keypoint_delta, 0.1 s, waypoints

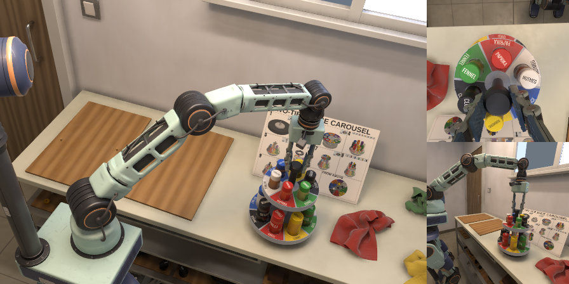R 329 997 973, 0 100 0, -100 0 9, 38. Base. Camera 1302, 4 68 73, 100 -6 0

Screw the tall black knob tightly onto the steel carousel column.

R499499501479499465525500532 B500499500
